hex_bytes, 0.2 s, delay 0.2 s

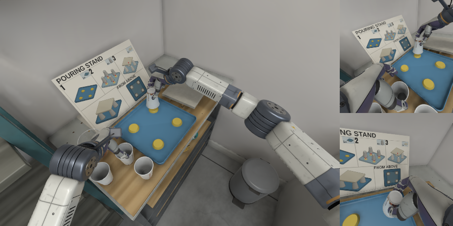R -90 514 558, -43 89 -14, -32 0 95, 40, tips 15 17 125, 24 71 125, 6 73 125, -10 42 60, -21 40 54. L -179 509 281, 37 91 20, 48 0 -88, 80, tips 15 1 125, 23 -94 126, 6 -94 125, -10 -40 66, -21 -39 59. Base. Camera 1515, -1 77 64, 100 1 0

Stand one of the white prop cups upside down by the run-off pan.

7BA80C87D80A7C4806BCD8008008008008008008008008008008008008008008007A47FF8C782B8087F62AF800800800800800800800800800800800800800800800800800800
